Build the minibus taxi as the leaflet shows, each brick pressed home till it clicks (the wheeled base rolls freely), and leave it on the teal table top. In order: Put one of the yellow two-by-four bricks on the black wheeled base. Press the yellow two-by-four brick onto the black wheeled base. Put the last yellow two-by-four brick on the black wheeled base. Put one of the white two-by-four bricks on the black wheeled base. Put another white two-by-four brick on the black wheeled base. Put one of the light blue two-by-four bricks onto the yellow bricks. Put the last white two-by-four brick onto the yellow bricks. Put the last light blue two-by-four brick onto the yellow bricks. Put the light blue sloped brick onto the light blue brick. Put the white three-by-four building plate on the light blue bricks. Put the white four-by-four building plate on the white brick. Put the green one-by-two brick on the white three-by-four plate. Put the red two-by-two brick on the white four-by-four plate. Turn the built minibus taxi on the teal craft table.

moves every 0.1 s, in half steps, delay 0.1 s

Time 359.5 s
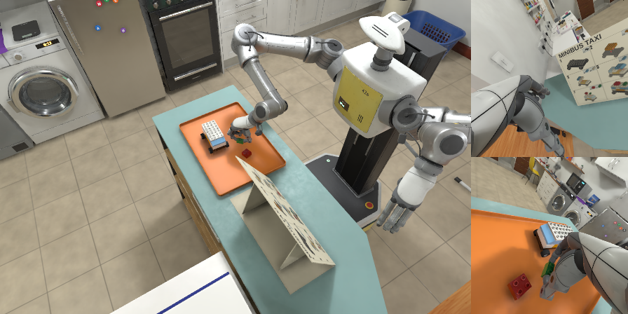C553 R491754469498600500404498529014t516529622i518571623m507547578r489543569e502676548 L601699350500600500561500579104t509510633i525388635m506387635r489387631e707653382

R436454513500448500500t503529489i506474486m500500497r500500497
R429472514500444500500t502528489m500500497r500500497
R429476514497444501500t502528489m500500497r500500497
R431480515497444501500t502528489m500500497r500501497
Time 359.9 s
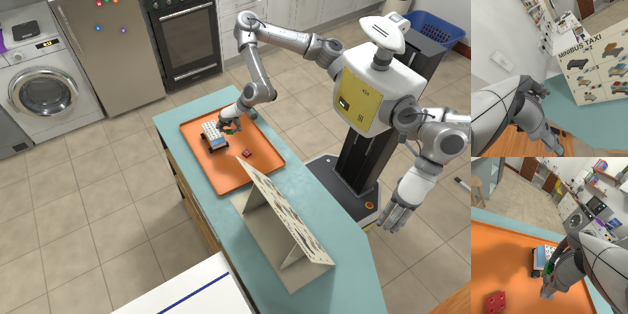C553 R478744471499600501400499492013t516529622i518570623m507547574r489543566e505675563 L601699351500600500561500579104t509510633i525388635m506387635r489387631e707654381

R436486515497446501500t502528489m500500497r500501497e514504555
R452504511497460501500t502528489m500500497r500501497
R473524508497478501500t502528489i505474487m500501497r500501498
R488524504497490501500t502528489
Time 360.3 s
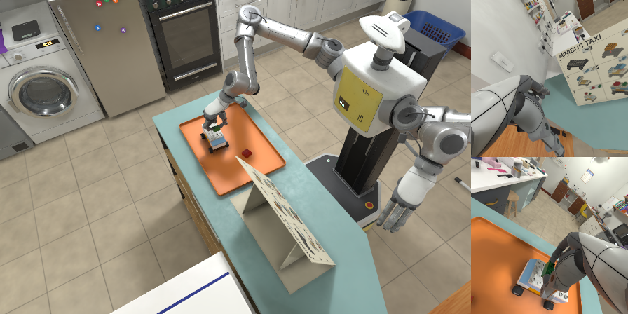C553 R466743473499600500409499460013t516529622i518570623m507547570r489545562e506676571 L601699351500600500561500579104t509510633i525388635m506387635r489387631e707653382

Rt502528489r500502499
Rt502528489m500501499
Rt503528489
Rt503528489
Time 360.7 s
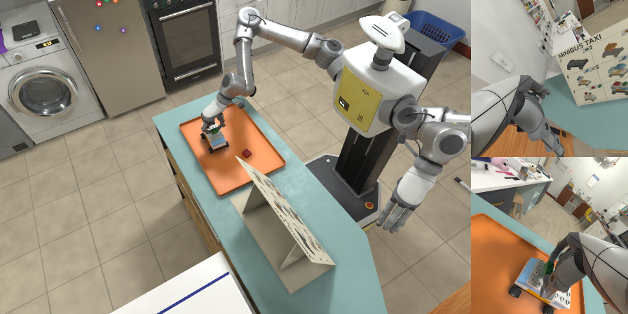C553 R465745473498600499410498457014t516529622i520570623m507548568r489547560e506677572 L601699351500600500561500579104t509510633i525388635m506387635r489387631e707653382

Rt503528489
Rt503528489
Rt503528489
Rt503528489
Rt503528489
Rt503528489
Rt503528489
R502498501502504501500t503528489
R502498501504512500500t503528489
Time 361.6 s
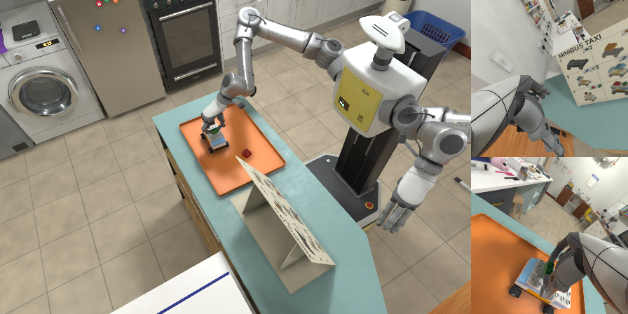C553 R465745473498600499410498457014t516529622i520570623m507549568r489547560e506677571 L601699351500600500561500579104t509510633i525388635m506387635r489387631e707653382

R502502501504512500500t503528489
R502510501t503528489
R503514503t503528489
R501510503t503528489
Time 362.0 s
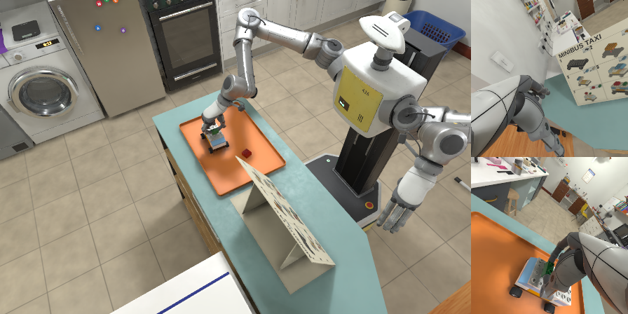C553 R465747473498600502407499463014t516529622i520570623m507549568r489547560e505678569 L601699350500600500561500579104t509510633i525388635m506387635r489387631e707653381

R501506503t504528489
R500504500t504528489
R500508500t504528489
R501520503t504528489
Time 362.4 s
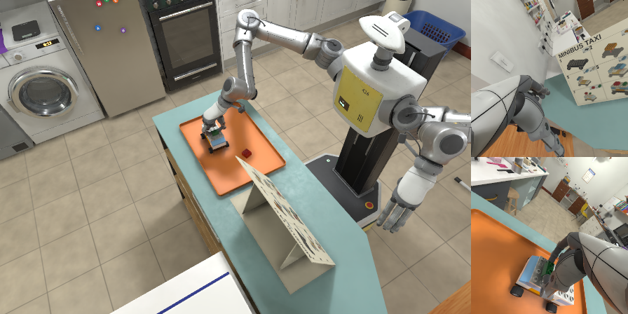C553 R465748473498600502407499463014t516529622i520570623m507549568r489547560e505679569 L601699351500600500561500579104t509510633i525388635m506387635r489387631e707653382

R500524504t504528490
R500518504t504528490
R500512504t504528490
R501504503t504528490
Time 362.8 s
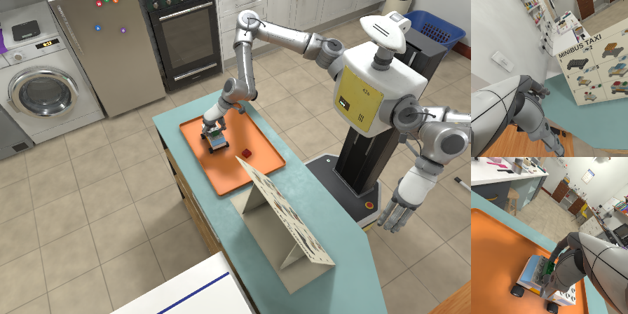C553 R465749473498600501407498463014t516529621i520570623m507549568r489547560e505680569 L602699351500600500561500579104t509510633i525388635m506387635r489387631e707653381

R501498503t504528490
Rt504529490
Rt504529489
Rt504529489
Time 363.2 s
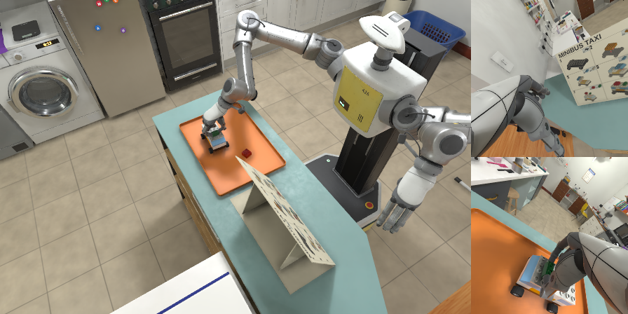C553 R465749473498600502407499463014t516529622i520570623m507549568r489547560e505680569 L601699351500600500561500579104t509510633i525388635m506387635r489387631e707653381

Rt504528489
Rt504528489
Rt502515496i501486495
R501498503t500500499i500499500
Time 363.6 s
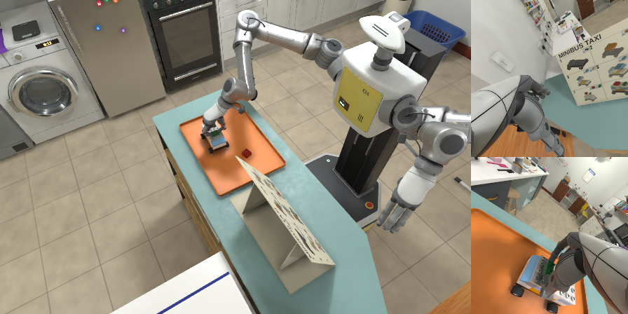C553 R465749473498600502407499463014t516529622i519570623m507549568r489547560e505680569 L601699351500600500561500579104t509510633i525388635m506387635r489387631e707653381

Rt500499500i500501500
R501496503
R501494503t500499500
R501490503i500501500
